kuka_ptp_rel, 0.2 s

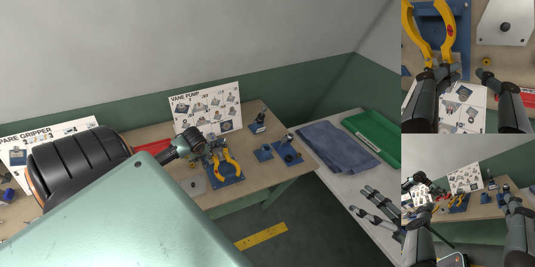R joints 32 18 49 96 -91 12, 599 -177 1147, 16 97 -16, 92 -21 -32, 126, tips 0 -75 146, 12 74 147, -12 74 147. L joints -15 26 115 18 -84 -16, 404 353 1002, 27 9 -96, -86 47 -20, 27, tips 0 22 146, 12 -21 146, -12 -22 147. Torso joints 945. Base. Head 46 51. Camera 106 55 1701, 44 45 -77, 72 -70 0

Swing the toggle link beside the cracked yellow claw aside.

R: PTP_REL {A1 -0.08, A2 0.03, A3 0.13, A4 0.06, A5 0.00, A6 0.04}
L: PTP_REL {A1 10.16, A2 -0.79, A3 -9.39, A4 3.12, A5 -4.44, A6 -23.80}
L: GRIP(26.9)
